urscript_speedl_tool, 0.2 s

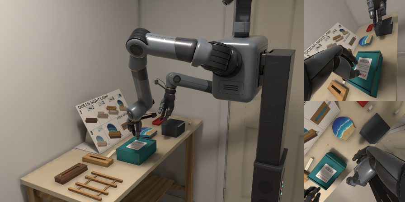R 43 572 1604, -39 60 -70, 21 79 57, 60, tips 16 9 123, 27 85 125, 6 85 125, -13 40 66. L -89 616 1435, 3 99 16, 27 14 -95, 18, tips 17 -30 123, 25 -64 125, 6 -64 124, -13 -41 66. Base. Camera 762, -1 29 96, 100 2 0

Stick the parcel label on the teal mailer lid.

speedl(in_tool([0.000, 0.000, 0.000, 0.00, 0.00, 0.00]), a=5) # right
rq_move(95) # right
set_thumb([0.000, 0.000, 0.000]) # right
set_index([0.000, 0.000, 0.000]) # right
set_middle([0.000, 0.000, 0.000]) # right
set_ring([0.000, 0.000, 0.000]) # right
speedl(in_tool([-0.055, 0.117, -0.093, 0.00, 0.00, 0.00]), a=5) # left
rq_move(183) # left
set_thumb([0.000, 0.014, 0.000]) # left
set_index([0.001, -0.014, 0.000]) # left
set_middle([0.000, -0.014, 0.000]) # left
set_ring([0.000, 0.000, 0.000]) # left
set_base([0.000, 0.000, 0.00])
